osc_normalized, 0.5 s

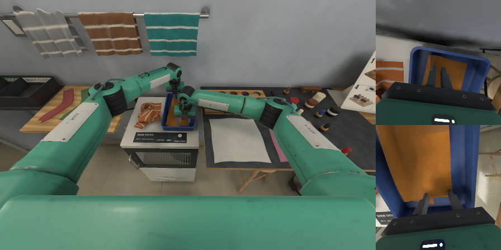R 606 30 796, 0 12 -99, -1 -99 -12, 49. L 810 81 824, 15 0 -99, -1 -100 -1, 12. Base. Head 0 52. Camera 132 0 1387, 61 0 -79, 0 -100 0

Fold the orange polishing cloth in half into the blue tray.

[0.002, -0.011, 0.038, -0.004, 0.001, 0.000, 0.10, 0.000, 0.000, 0.000, 0.000, 0.000, 0.000, 0.78, 0.000, 0.000, 0.000, 0.000, 0.000]
